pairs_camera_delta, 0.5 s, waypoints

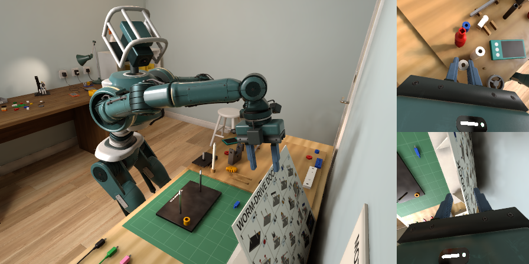R 174 88 632, 20 94 28, 82 -1 -57, 50. L 318 -19 1447, 7 97 -22, -99 4 -14, 21. Base. Camera 637, 3 -91 -42

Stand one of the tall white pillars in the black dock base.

R: position x=+0 y=+0 z=+0 | L: position x=+2 y=-28 z=-16 rotation rx=+0.0 ry=+0.0 rz=+0.1 grip=-20 | base forward=+0 left=+0 turn_left=+0.0
